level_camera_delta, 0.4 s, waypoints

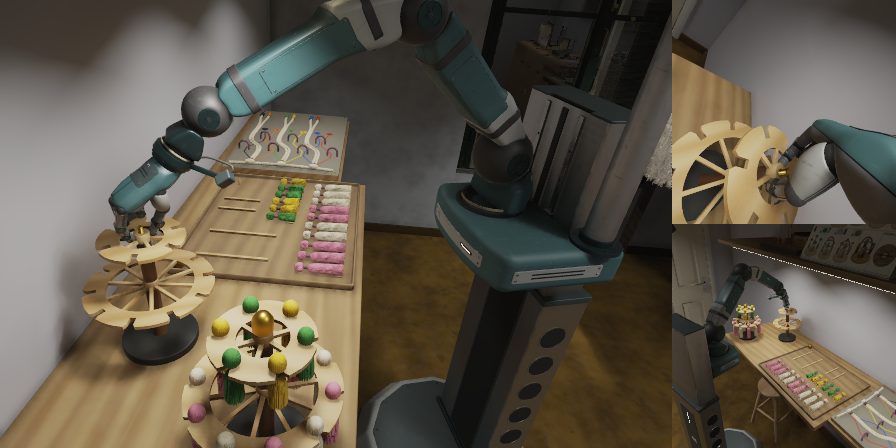R -301 414 630, -20 95 24, -77 0 -64, 11, tips 16 29 124, 15 64 125, 6 45 63. Base. Camera 658, 3 51 86, 100 -6 0

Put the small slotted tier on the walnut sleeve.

R500500500500500500505t499496500i501505500m500500500 B500500500
